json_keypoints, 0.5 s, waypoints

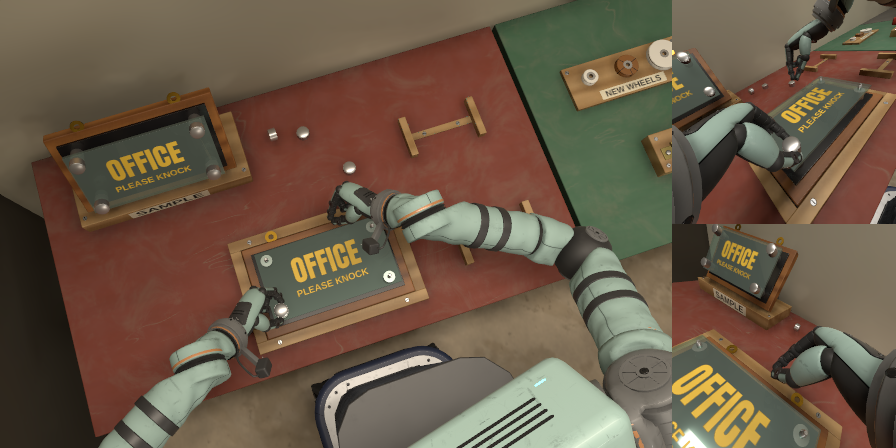R 485 41 85, -10 49 -87, 98 20 0, 0, tips 12 34 104, 15 43 105, 6 37 58. L 362 181 72, -16 -48 -87, -94 35 -2, 11, tips 13 -23 105, 13 -55 105, 6 -37 54. Base. Camera 235 139 1163, 21 -9 -97, -32 -95 2
{"right": {"points": [496.4, -17.4, 188.9, 475.1, 39.1, 84.8, 494.7, 43.0, 84.8], "thumb": [12.4, 34.3, 103.9], "index": [15.3, 43.0, 105.3], "middle": [5.6, 36.8, 57.6]}, "left": {"points": [381.0, 238.3, 176.1, 347.6, 186.5, 72.0, 376.5, 175.8, 72.6], "thumb": [12.7, -22.6, 104.6], "index": [12.6, -54.6, 104.9], "middle": [5.8, -37.4, 54.3]}, "base": [0.0, 0.0, 0.000]}

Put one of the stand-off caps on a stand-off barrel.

{"right": {"points": [495.6, -18.0, 188.8, 475.2, 38.7, 84.5, 494.8, 42.3, 84.6], "thumb": [13.3, 37.9, 102.7], "index": [15.6, 39.4, 104.0], "middle": [5.6, 36.3, 57.5]}, "left": {"points": [383.9, 235.7, 167.3, 353.3, 184.2, 62.9, 371.6, 176.2, 63.4], "thumb": [13.2, -28.7, 103.5], "index": [13.6, -49.8, 103.4], "middle": [5.8, -37.4, 54.2]}, "base": [0.0, -0.2, 0.000]}
